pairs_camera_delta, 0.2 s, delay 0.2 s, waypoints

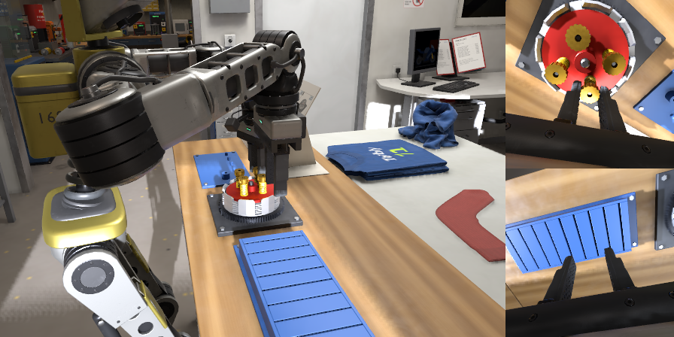R 39 23 653, 2 92 38, -23 -37 90, 40. L 13 1 972, 2 93 38, -58 -30 76, 24. Base. Camera 468, -2 -93 -37

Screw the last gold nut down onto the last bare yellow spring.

R: position x=+0 y=+0 z=+0 rotation rx=-0.2 ry=+0.0 rz=+0.0 | L: position x=+0 y=-1 z=+0 rotation rx=+1.0 ry=+47.7 rz=+19.6 grip=-24 | base forward=+0 left=+0 turn_left=+0.0
